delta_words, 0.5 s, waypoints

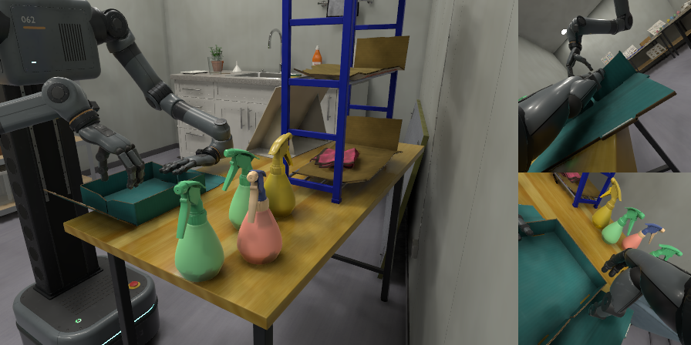R -334 301 817, -3 100 2, 98 3 -22, 71, tips 17 3 123, 27 89 125, 6 91 125, -16 90 121. L -250 432 1078, -31 80 -52, 42 60 68, 27, tips 58 -103 74, 33 -141 99, 6 -153 102, -22 -143 99. Base. Camera 413, 0 34 94, 100 1 0

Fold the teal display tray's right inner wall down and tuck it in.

R left 60 down 1 near 37 tipaway 13 ccw 24 tipleft 10 close 22t500516500i500491500m500492500r500491500 L down 5 away 1 tipaway 1 close 1t499500500i499502502m500500500r500501498 B500500500
